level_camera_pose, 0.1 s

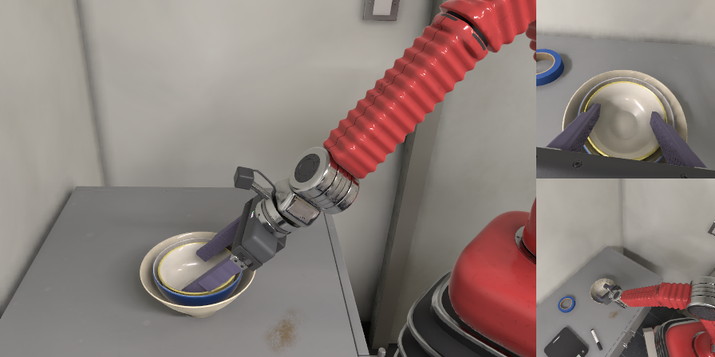R -96 551 628, -69 72 8, 12 0 99, 88. Camera 626, 2 51 86, 100 -3 0
R476638407431572508512500599088

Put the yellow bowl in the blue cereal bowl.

R476639407431572508512500599112
